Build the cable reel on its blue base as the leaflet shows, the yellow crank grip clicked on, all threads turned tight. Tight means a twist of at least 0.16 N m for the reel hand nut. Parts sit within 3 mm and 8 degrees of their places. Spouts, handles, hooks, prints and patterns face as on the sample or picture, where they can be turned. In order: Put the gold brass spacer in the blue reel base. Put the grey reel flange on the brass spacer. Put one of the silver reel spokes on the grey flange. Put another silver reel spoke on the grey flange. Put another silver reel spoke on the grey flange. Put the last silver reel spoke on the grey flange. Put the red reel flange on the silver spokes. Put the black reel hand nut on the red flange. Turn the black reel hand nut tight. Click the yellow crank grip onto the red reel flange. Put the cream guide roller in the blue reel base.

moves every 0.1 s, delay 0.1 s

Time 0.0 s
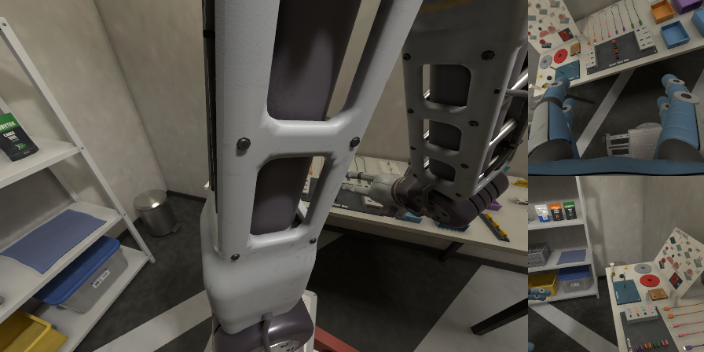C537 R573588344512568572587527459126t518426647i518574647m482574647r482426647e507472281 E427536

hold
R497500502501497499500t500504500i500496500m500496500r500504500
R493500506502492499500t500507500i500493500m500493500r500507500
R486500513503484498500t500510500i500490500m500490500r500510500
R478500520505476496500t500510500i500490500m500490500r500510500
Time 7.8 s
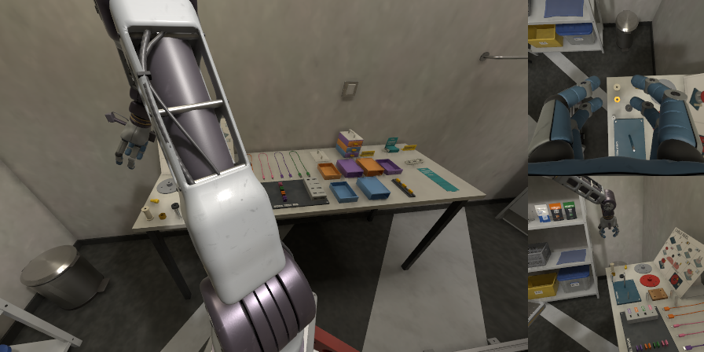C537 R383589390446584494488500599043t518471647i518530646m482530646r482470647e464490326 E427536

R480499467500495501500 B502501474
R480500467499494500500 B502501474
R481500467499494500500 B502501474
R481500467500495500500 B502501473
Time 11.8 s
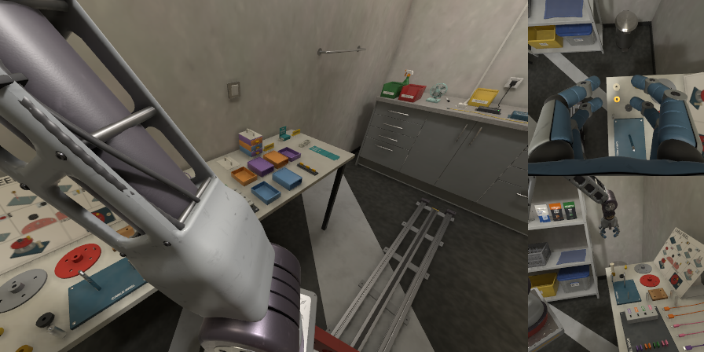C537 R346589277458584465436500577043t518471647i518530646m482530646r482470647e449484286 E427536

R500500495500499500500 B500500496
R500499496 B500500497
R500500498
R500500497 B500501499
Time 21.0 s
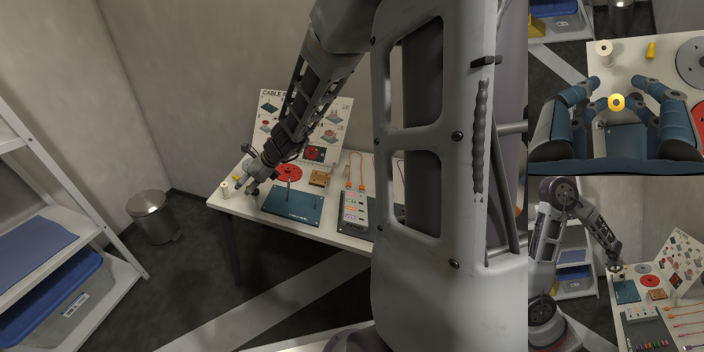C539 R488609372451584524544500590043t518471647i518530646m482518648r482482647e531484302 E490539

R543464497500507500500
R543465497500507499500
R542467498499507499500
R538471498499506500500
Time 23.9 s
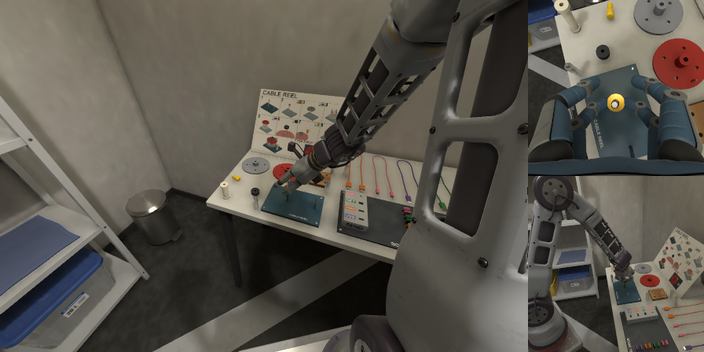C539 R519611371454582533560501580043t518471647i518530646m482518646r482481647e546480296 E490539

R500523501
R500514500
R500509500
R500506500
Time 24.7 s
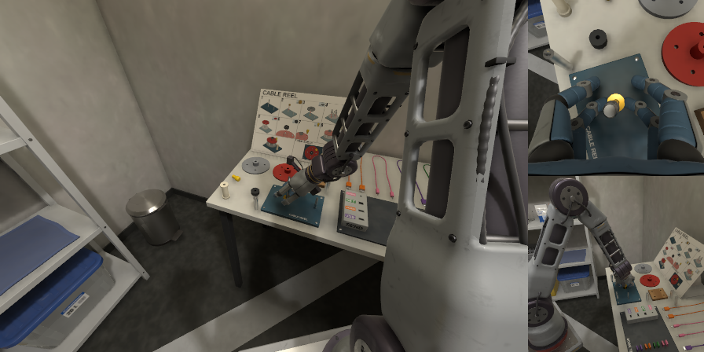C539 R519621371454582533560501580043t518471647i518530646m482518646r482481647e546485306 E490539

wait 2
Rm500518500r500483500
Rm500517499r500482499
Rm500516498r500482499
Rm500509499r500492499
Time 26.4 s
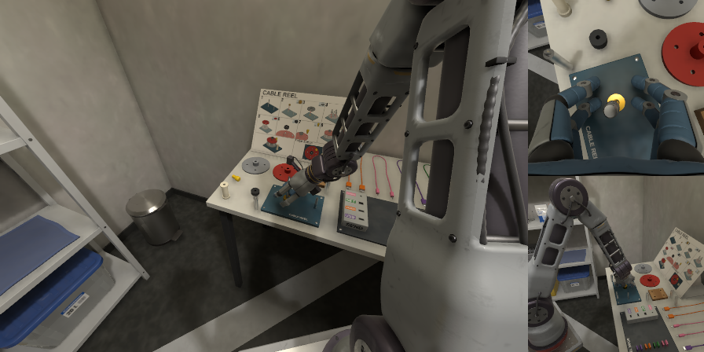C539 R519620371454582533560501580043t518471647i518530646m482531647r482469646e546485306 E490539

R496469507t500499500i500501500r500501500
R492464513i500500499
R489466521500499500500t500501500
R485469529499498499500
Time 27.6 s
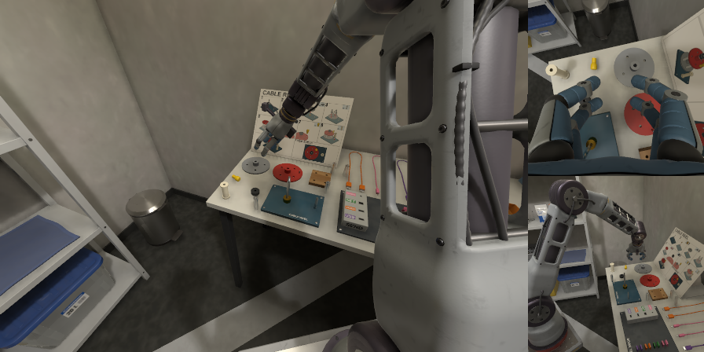C539 R501591407456586527553501585043t518471647i518530646m482530647r482470646e538488310 E490539

R482509535500497499500
R484516528500498499500
R487520524500498499500
R490526519500498498500
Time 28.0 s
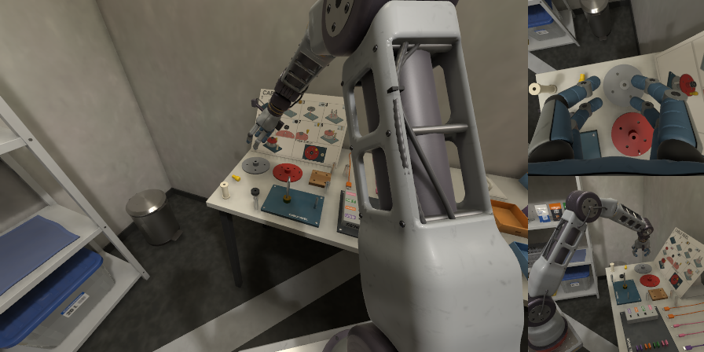C539 R493595421457587523549501587043t518471647i518530646m482530647r482470646e533498323 E490539

R492531515500498498500
R494534510500498499500
R497534507500498499500
R498526504500498499500
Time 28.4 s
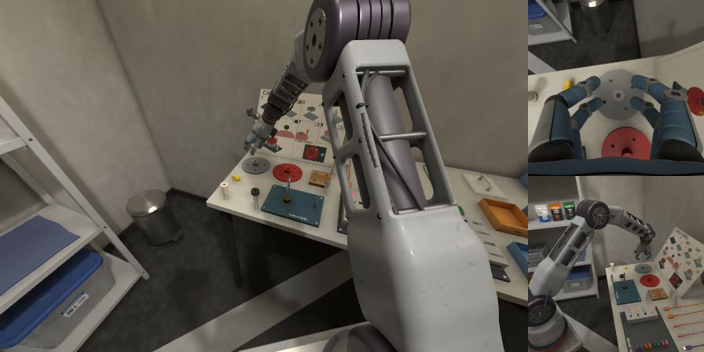C539 R490607428459589521547500588043t518471647i518530646m482530647r482470646e530507332 E490539

R499517501
R500508500
hold
hold
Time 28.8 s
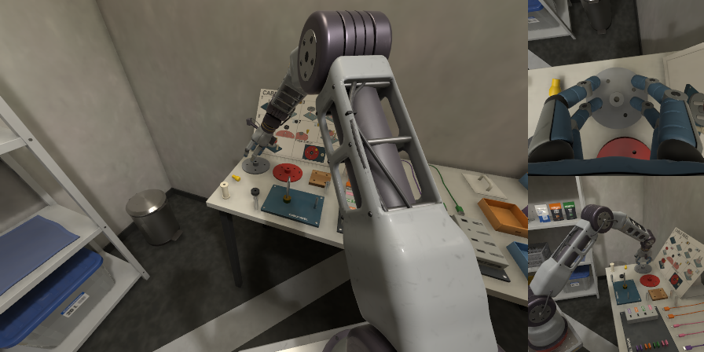C539 R489615429459589520545500589043t518471647i518530646m482530647r482470646e529512336 E490539

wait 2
R500503500
R499507500
R499513501
R499516501
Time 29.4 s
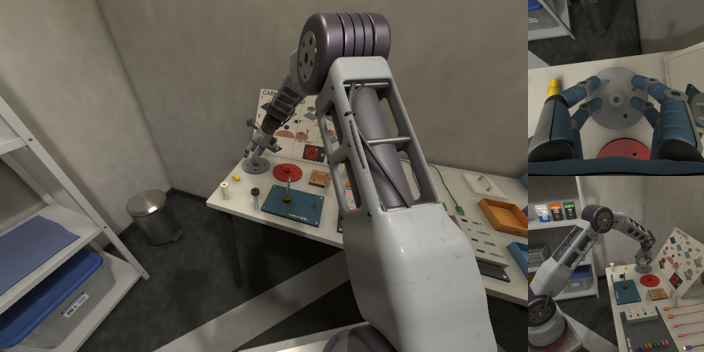C539 R489616429459589521545500589043t518471647i518530646m482530647r482470646e529512336 E490539

R499515501
R500510500
R500505500
hold
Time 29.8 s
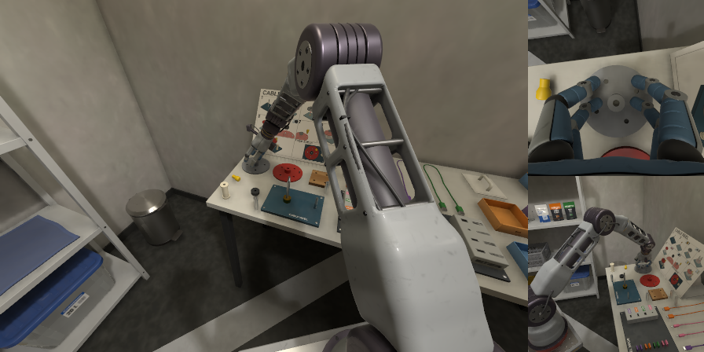C539 R489622429459589521545500589043t518471647i518530646m482530647r482470646e529515338 E490539

hold
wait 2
Rm500487500r500513500
hold
Rm500489500r500511500
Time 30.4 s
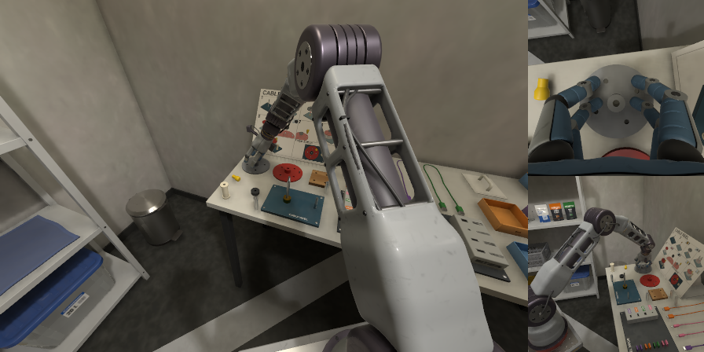C539 R489622429459589521545500589043t518471647i518530646m482527647r482473647e529515338 E490539

hold
Rm500494499r500507499
Rm500491498r500510498
Rm500489497r500512497
Rm500487496r500514496
Rm500484495r500516495
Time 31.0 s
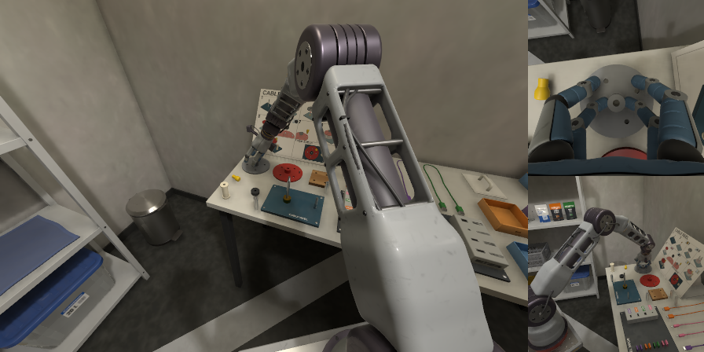C539 R489622429459589521545500589043t518471647i518530646m482519647r482481647e529515338 E490539

Rm500482494r500517494
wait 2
R500495500
R501488499
R503480495500502500500
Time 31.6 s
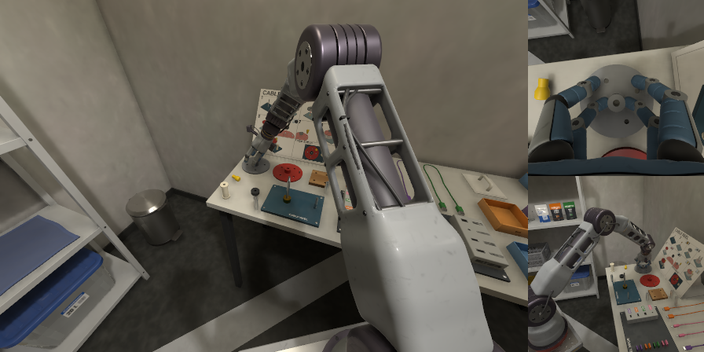C539 R489622429459589520545500589043t518471647i518530646m482519648r482482648e529515338 E490539

R506475488500503500500
R512471477500505500500
R518471467500506500500
R521471460500506500500
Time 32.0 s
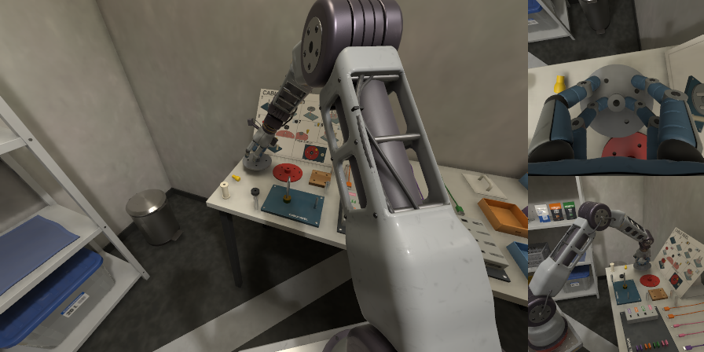C539 R491612424460589522549500587043t518471647i518530646m482519648r482482648e530506331 E490539

R522472457499507499500
R522472456499507499500
R522472457499507500500
R523473458500507500500
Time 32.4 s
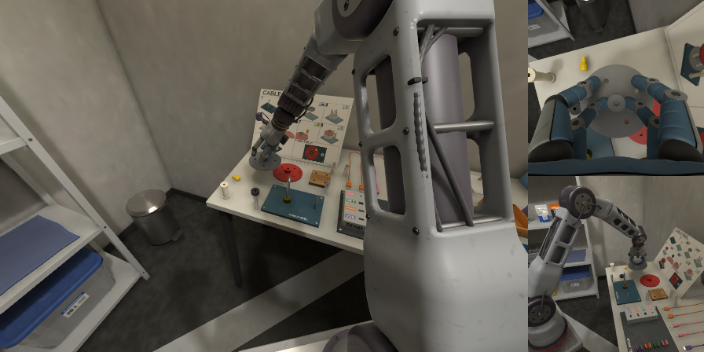C539 R500601407463589526557500582043t518471647i518530646m482519648r482482648e535491314 E490539

R522473457500507500500
R522473456499507500500
R522474458499506500500
R520481462499506499500
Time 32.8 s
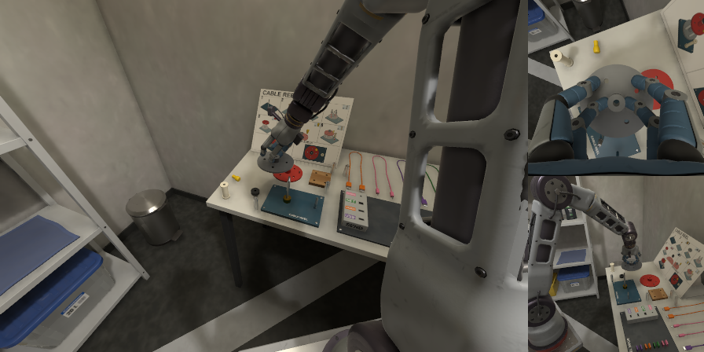C539 R510589389465589530565500576043t518471647i518530646m482519648r482482648e540479293 E490539

R518490467499505499500
R514501474499504500500
R510510482500503500500
R505514490500502500500
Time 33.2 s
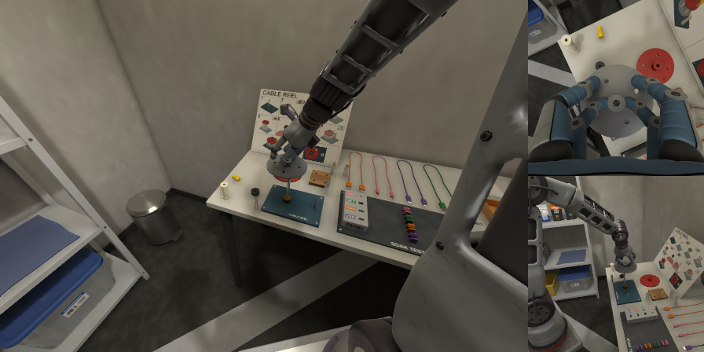C539 R517585375468589532571500571043t518471647i518530646m482519648r482482648e543474278 E490539

R503513495499502499500
R501508499
R500503500
hold
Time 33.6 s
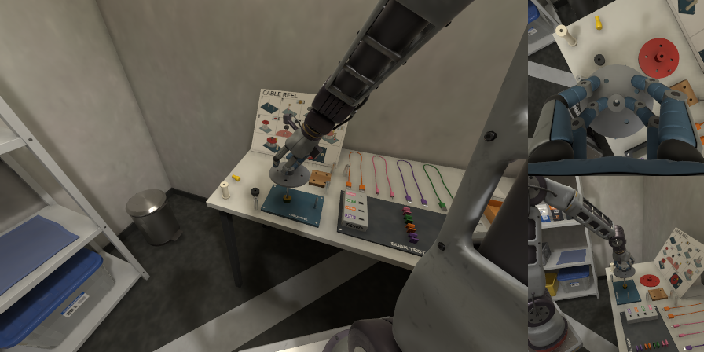C539 R519590372469589533573500569043t518471647i518530646m482519648r482482648e543474278 E490539

R500500500
hold
hold
R501503499
R501506498501499500500
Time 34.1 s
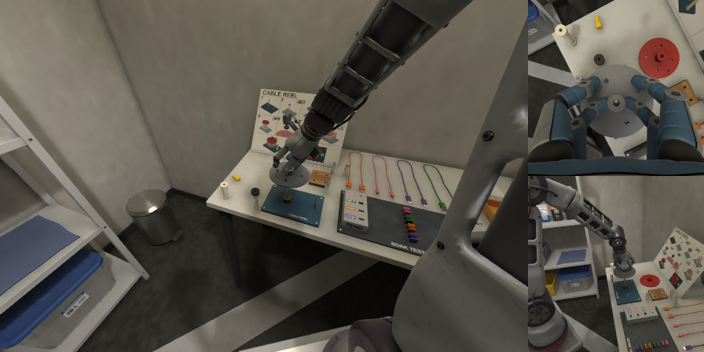C539 R519590372469589533573500569043t518471647i518530646m482519648r482482648e543474279 E490539

R501509498
R500510499
R500511500
R500512500
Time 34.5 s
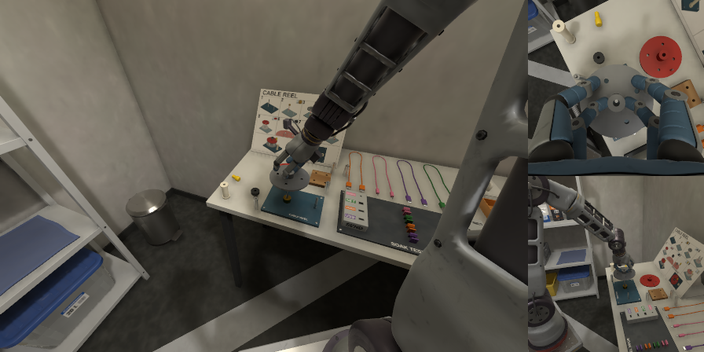C539 R519593371469589533572499569043t518471647i518530646m482519648r482482648e543474280 E490539

R500516500
R500522500
R500529500
R500533501
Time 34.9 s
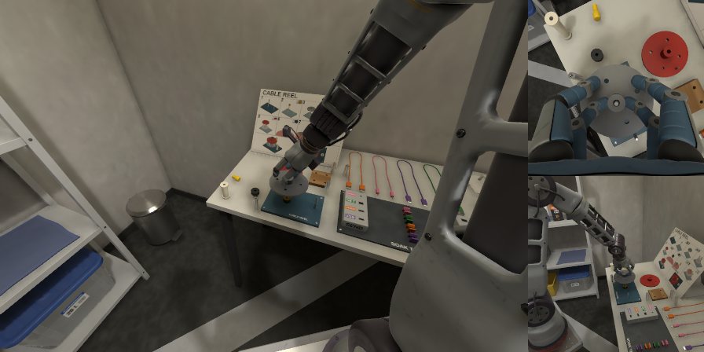C539 R519600371469589533572499569043t518471647i518530646m482519648r482482648e542476285 E490539

R500530500
R500523500500500501500
R500516500
R500510500
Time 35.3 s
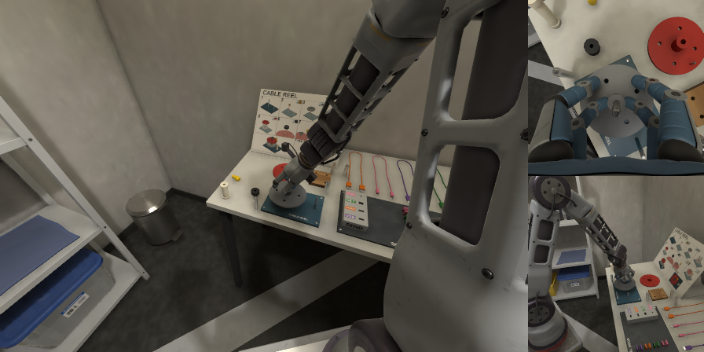C539 R519612371469589533572500569043t518471647i518530646m482518648r482482648e542480295 E490539

R500506500
R500504500
hold
hold
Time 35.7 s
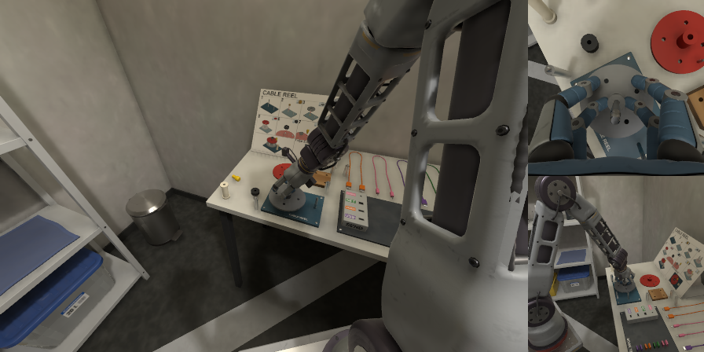C539 R519615371468589533572500569043t518471647i518530646m482518648r482482648e542481298 E490539

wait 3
Rm500517500r500483500
Rm500518499r500482499
Rr500482499
Rm500509499
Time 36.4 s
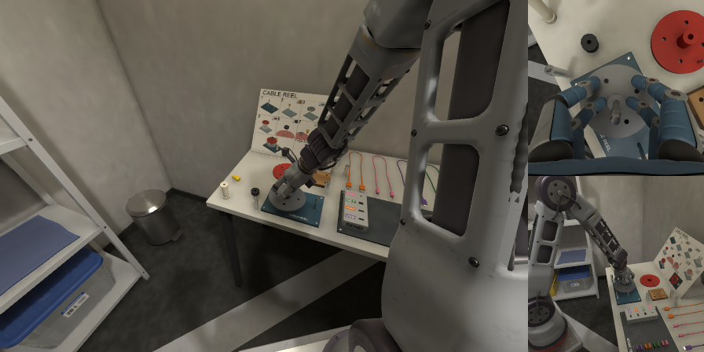C539 R519615371468589533572500569043t518471647i518530646m482528647r482473647e542481298 E490539

R500501500m500500499r500501500
Rm500496500r500504500
Rr500505500
hold
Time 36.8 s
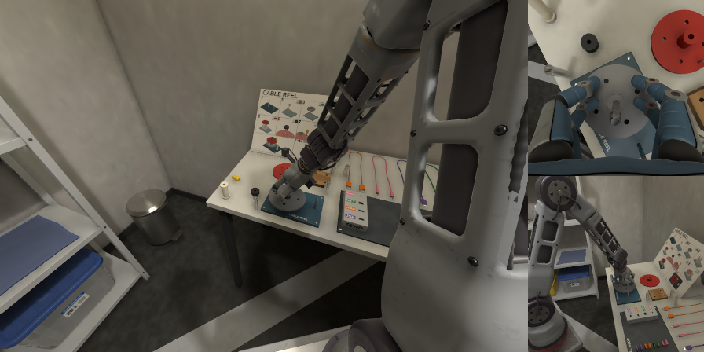C539 R519616371468589533572500569043t518471647i518530646m482534646r482466647e542481299 E490539

hold
hold
R501494499t500503500i500497500m500497500r500503500
R503486497t500505500i500496500m500495500r500505500
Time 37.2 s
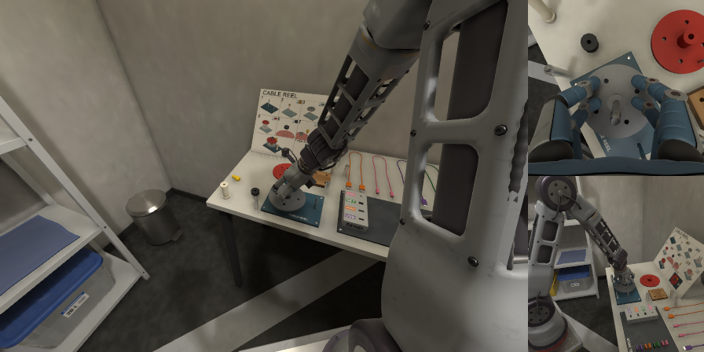C539 R519615371468589533572500569043t518471647i518530646m482531647r482469647e542481298 E490539

R505473494t500505500i500496500m500495500r500505500
R507462491i500496500m500495500r500505500
R507451489499499499500t500505498i500493498m500492498r500508498
R507447487499497499500t500519493i500474490m500473490r500527490
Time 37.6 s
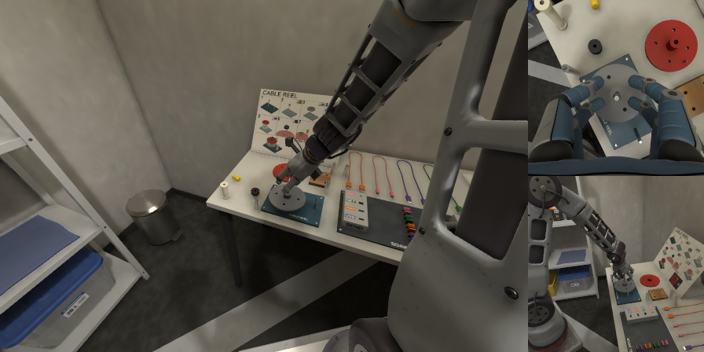C539 R521603369468589533572500569033t518476647i518525646m482526647r482475647e543477288 E490539

R504446487498496498500t500501500i500499500m500499500r500501500
R499448488498496498500t500494502i500506503
R491454491498496498500i500513505
R485461492499496499500m500506502
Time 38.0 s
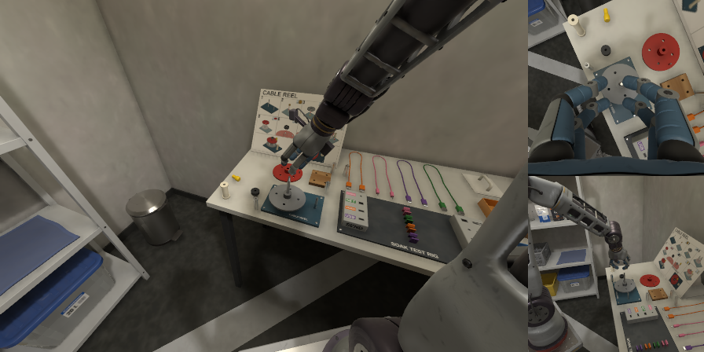C539 R522581363469590530568500573025t518479646i518520646m482520645r482480646e544472268 E490539

R478471495499496499500
R473480497499496499500
R468492501498497499500
R465500502499497499500
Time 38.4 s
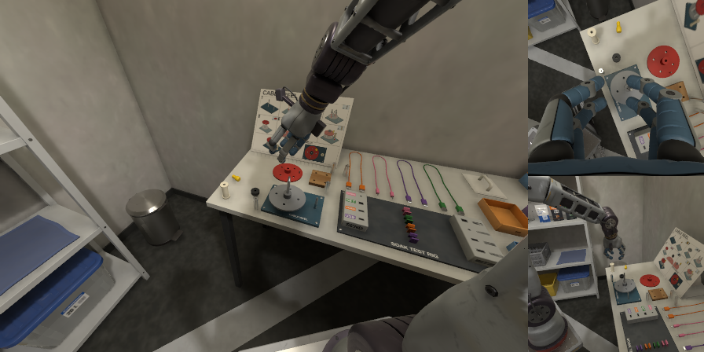C539 R513570362469591527564499577031t518477646i518523646m482523647r482477646e543471261 E490539

R465511503499497499500
R468518503499497500500
R472530503498496500500
R477538503499496499500
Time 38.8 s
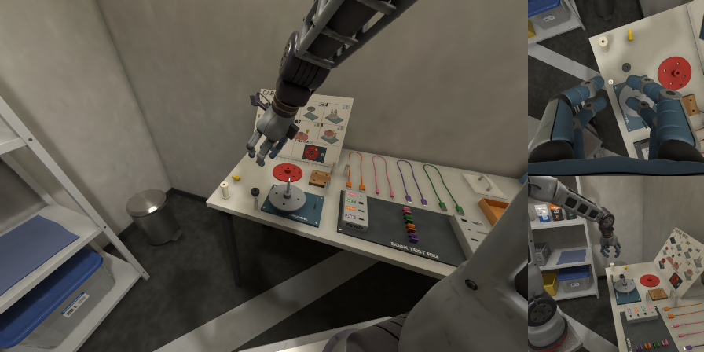C539 R499575363469592524561500579031t518477646i518523646m482523647r482477646e541472267 E490539

R482547502499496498500
R487551501499495498500
R492551501499495499500
R495545500499496499500
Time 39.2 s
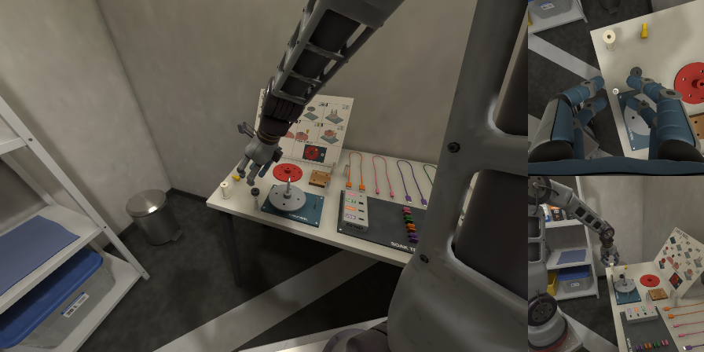C539 R492595363471594520555500583031t518477646i518523646m482523647r482477646e535475281 E490539

R498533500
R499521500500498499500
R500509500
R500503500
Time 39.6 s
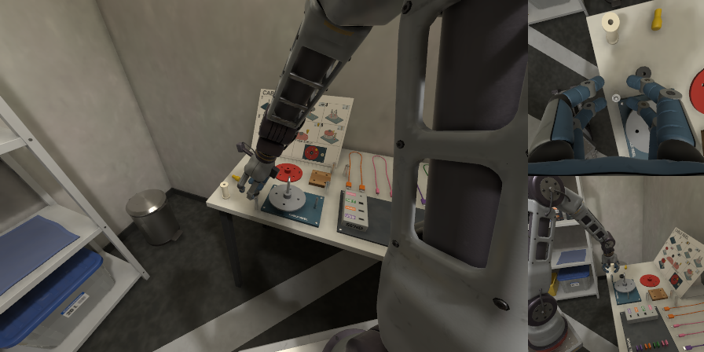C539 R491607363471594518552500585031t518477646i518523646m482523647r482477646e531479291 E490539

hold
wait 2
R500504500
R500509500
R500516500
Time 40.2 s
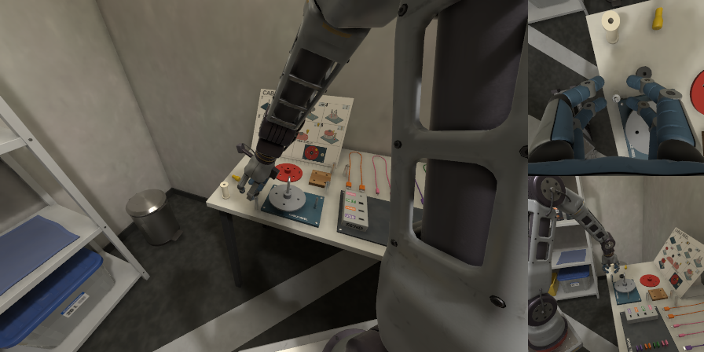C539 R491608363471594518552500585031t518477646i518523646m482523647r482477646e530479292 E490539

R500520500
R500519500
R500513500
R500506500
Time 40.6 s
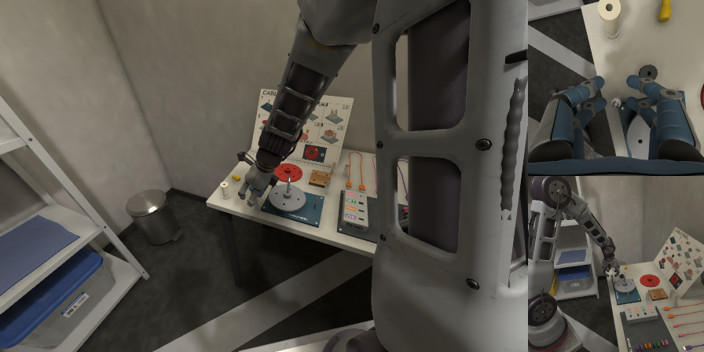C539 R491615363471594518552500585031t518477646i518523646m482523647r482477646e529482297 E490539

hold
hold
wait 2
Rm500486500r500513500
hold
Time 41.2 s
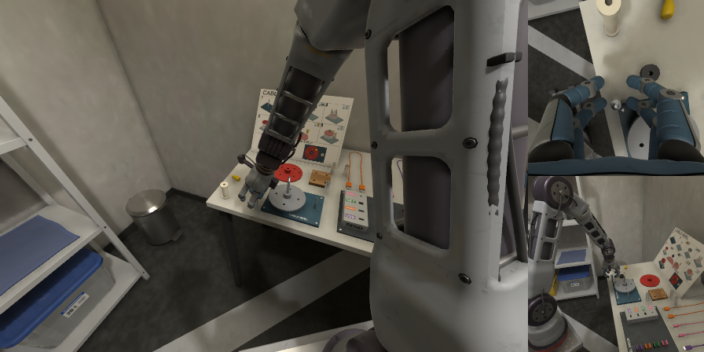C539 R491617363471594518552500585031t518477646i518523646m482523647r482477646e528482298 E490539

hold
Rm500494499r500507500
Rm500491497r500510498
Rm500487496r500514497
Rm500483494r500518494
